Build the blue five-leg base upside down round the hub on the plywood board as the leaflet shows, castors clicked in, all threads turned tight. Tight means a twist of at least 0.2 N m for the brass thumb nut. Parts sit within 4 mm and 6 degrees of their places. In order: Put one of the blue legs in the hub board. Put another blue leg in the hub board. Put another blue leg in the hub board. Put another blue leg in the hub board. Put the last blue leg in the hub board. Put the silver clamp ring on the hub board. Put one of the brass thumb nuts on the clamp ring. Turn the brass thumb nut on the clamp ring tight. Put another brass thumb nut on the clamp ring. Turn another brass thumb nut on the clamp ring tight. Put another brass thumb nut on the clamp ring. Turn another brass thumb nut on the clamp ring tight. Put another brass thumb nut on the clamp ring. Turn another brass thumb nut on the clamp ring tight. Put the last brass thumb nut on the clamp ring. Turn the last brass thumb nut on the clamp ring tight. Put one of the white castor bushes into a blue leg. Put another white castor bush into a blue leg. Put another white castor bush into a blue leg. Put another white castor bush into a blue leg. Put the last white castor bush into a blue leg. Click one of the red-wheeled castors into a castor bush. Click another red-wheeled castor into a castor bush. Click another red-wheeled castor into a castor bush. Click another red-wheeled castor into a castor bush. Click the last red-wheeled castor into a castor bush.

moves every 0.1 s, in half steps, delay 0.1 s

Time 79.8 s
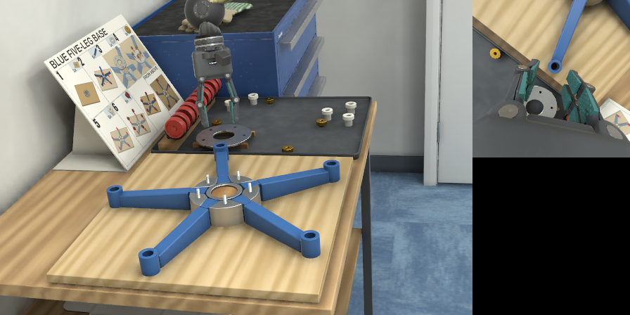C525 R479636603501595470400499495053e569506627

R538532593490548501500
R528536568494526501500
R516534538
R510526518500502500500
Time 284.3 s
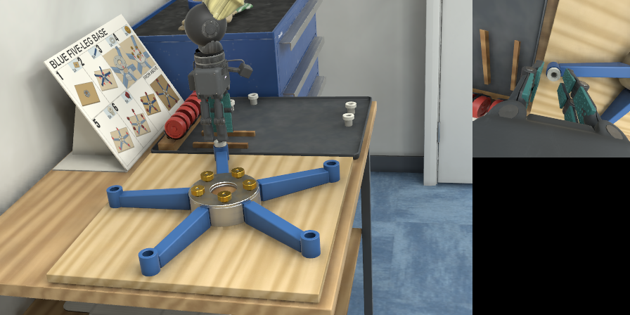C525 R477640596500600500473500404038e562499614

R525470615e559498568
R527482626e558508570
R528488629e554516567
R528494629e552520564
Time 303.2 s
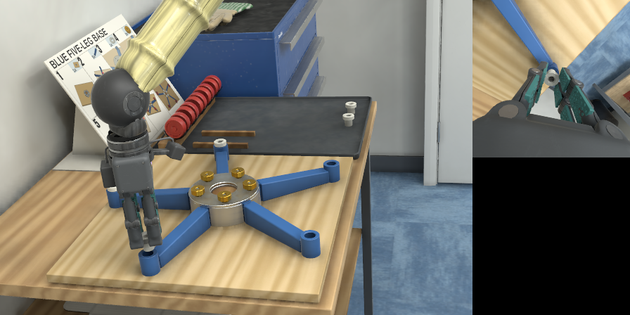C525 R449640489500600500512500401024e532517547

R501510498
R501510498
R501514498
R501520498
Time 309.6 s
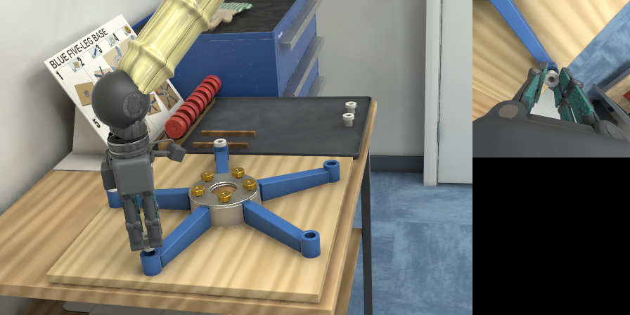C525 R449640489500600500512500401024e532516545

hold
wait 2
R500502500
R500504500
R500508500
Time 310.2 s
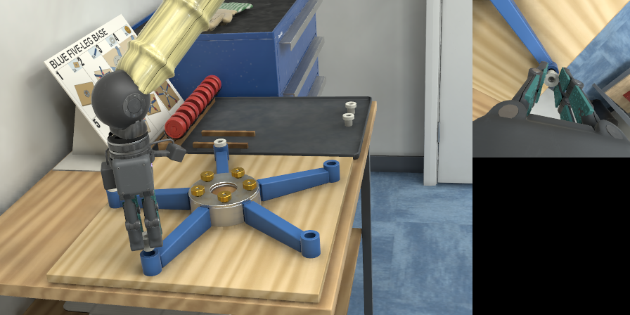C525 R449640489500600500512500401024e532517545

R500508500
R500510500
R500510500
R500510500
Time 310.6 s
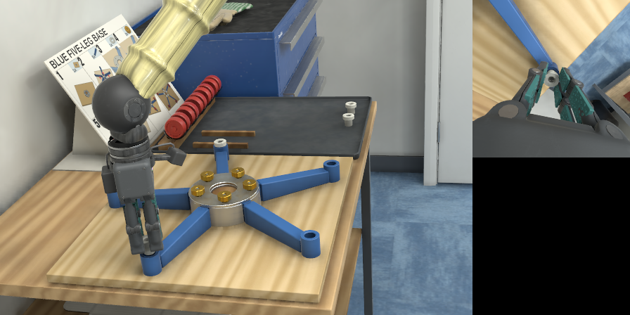C525 R449642489500600500512500401024e532518545

R500510500
R500510500
R501510498
hold
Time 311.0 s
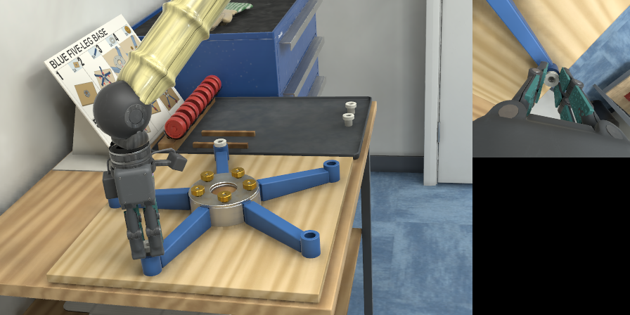C525 R449645489500600500512500401024e531519545

hold
R502500501
hold
R500500500500498500514
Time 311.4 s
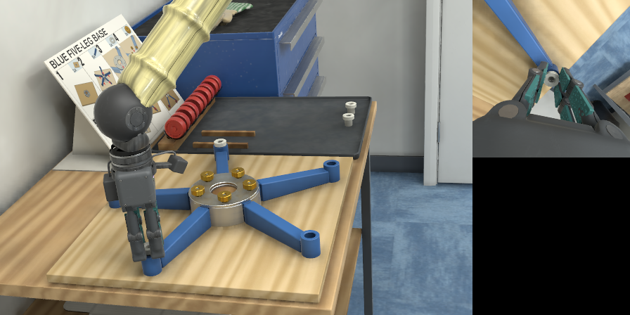C525 R449645489500600500512500401024e531519544

hold
R500498500500500500500
hold
R500496500
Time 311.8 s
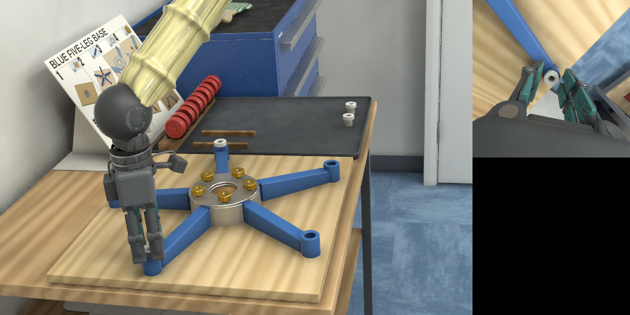C525 R449645489500600500513500401038e531519545

R502480504
R507460511
R523454535e520454536
R542460562e525444558
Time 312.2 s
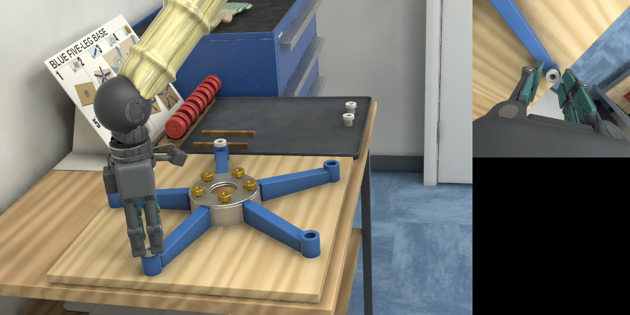C525 R450641490500600500513500401038e532516546

R557468590500496500500e533438575
R566476605501492498500e540438587
R572482611499490497500
R572484611499488497500
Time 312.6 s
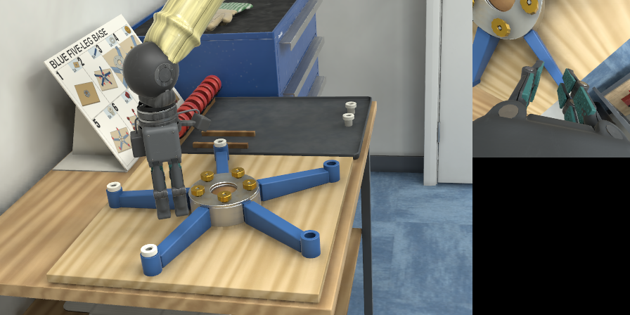C525 R461634508499600500516500401038e540503561

R573490612501484498500
R573492612501484498500e550462593
R573494612501484498500e552470597
R571494613501484498500e555474593
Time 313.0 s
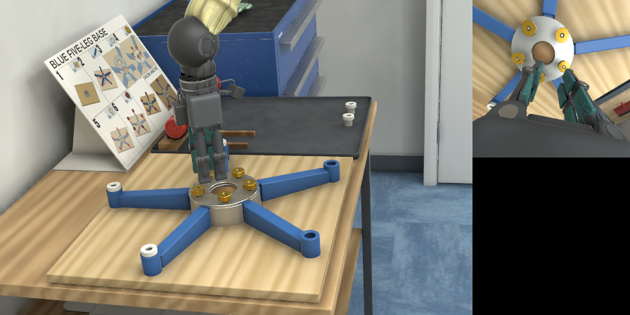C525 R477632531499600500526500403038e550493580

R572496614501484498500e559478589
R572498611501486498500e562482589
R573500612501486498500e565486588
R571500613501484498500e568488588
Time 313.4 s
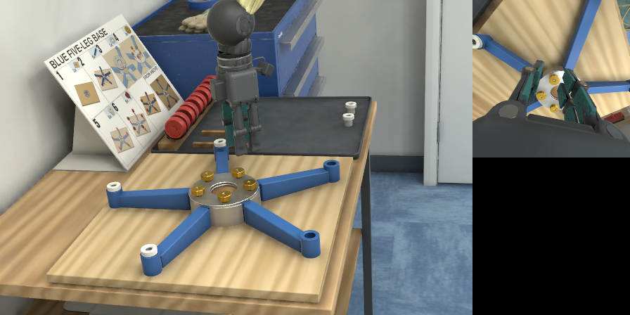C525 R493631556499600499537500407038e564487600

R572500611501484498500e573494586
R572502611501484498500e578498587
R573504612501484498500e581502584
R572504614501484498500e585506582
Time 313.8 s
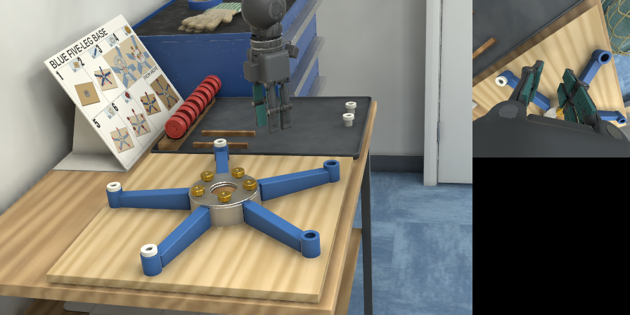C525 R508631580500600499548500412038e580486620

R571506613503486499500e589510580
R571506613503486499500
R571508613501484498500
R573510612501484498500e599522567
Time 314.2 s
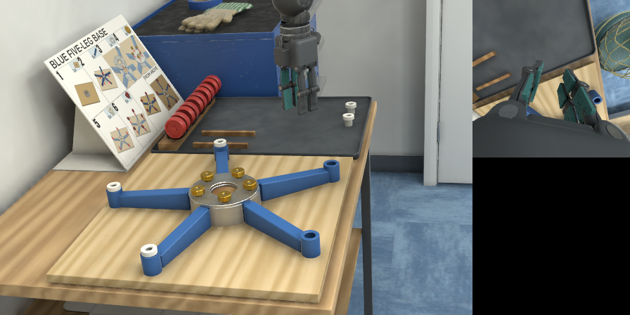C525 R524632604499600499557500418038e600488638

R573512612503486499500e602526564
R571512613503486499500e600528556
R571516613503486499500e596530546
R568520609504490498500e589528539
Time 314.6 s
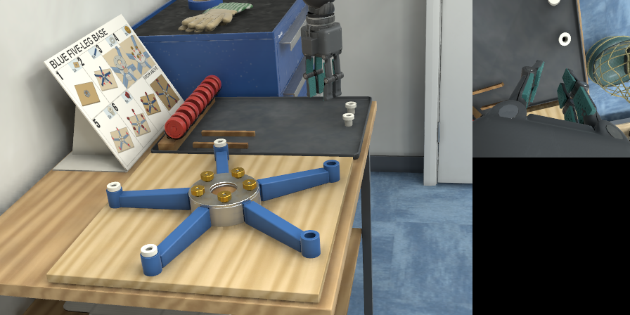C525 R540635628499600499566500425038e623494652

R561524598502494497500e565520524
R550528581e521490497
R534528555e481472478
R519522531e464470475
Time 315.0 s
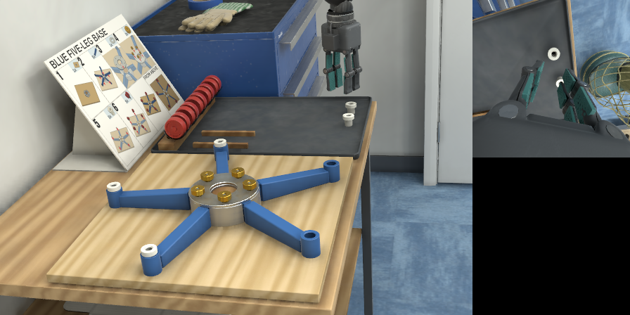C525 R553641648500600499570499429038e638498657

R507512511503500499500e472482485
Re488492493
R502500501
hold
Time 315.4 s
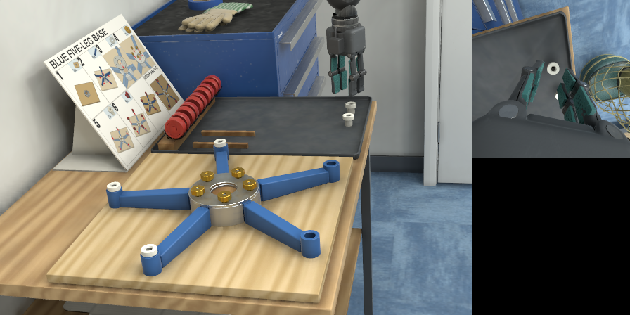C525 R556644652500600500570500429038e633494654

hold
hold
hold
hold
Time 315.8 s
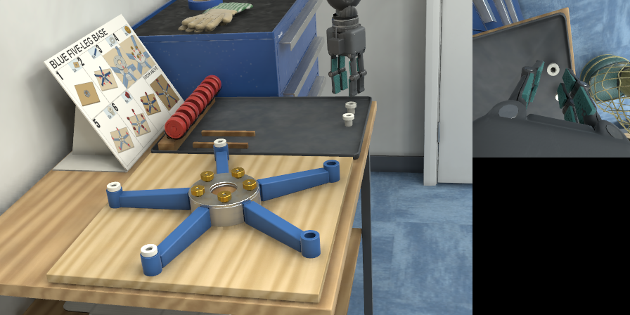C525 R556644652500600500570500429038e633494654

R504508498
R508518498
R507530500
R503538499e479520511
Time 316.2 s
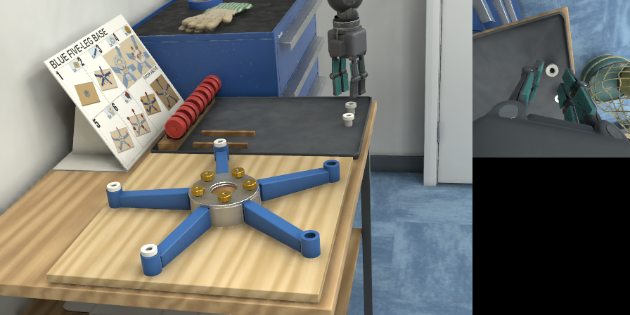C525 R557646652500600500570500429038e632495654

R501534498e480520509
R500524500e485512505
R501510498e492506502
Re499500502
